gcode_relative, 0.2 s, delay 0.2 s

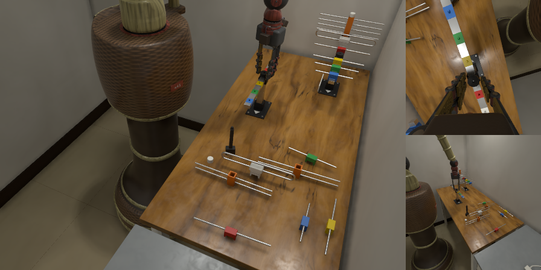R 395 283 186, 0 0 -100, -100 -9 0, 39. Base. Camera 1010 -637 851, -53 51 -68, 69 72 0

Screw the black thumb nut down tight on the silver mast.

G91 G1 X0.1 Y-0.1 Z-0.5 A0.2 B0.2 C23.4 S39.0
